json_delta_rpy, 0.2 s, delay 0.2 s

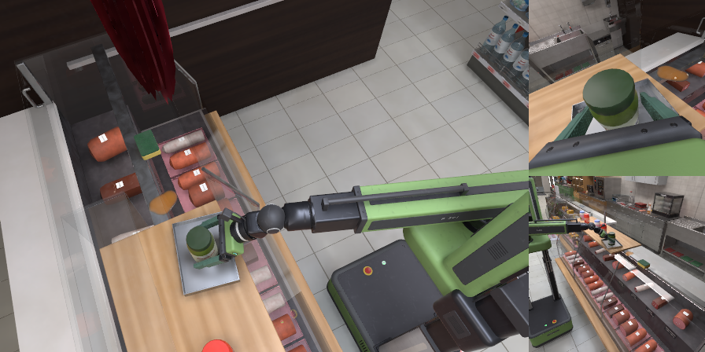R 322 774 1237, 27 77 -58, 94 -33 0, 98. Camera -108 747 2312, 45 -19 -87, -43 -90 -2

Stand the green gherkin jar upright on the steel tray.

{"arm": {"position": {"x": -3.2, "y": -14.1, "z": 1.1}, "rotation": {"roll": 0.2, "pitch": -0.3, "yaw": -0.3}, "grip": 0.91}}
